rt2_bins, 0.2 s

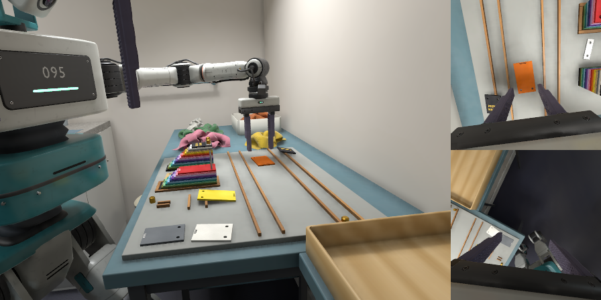R 370 -180 278, 0 0 -100, -71 -71 0, 128. L 440 485 58, 0 0 -100, -88 -47 0, 65. Base. Camera 634 -414 294, -33 91 -26, 95 32 -7

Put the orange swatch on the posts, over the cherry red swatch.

0 128 128 128 128 128 128 0 128 128 110 128 128 128 126 128 128 128
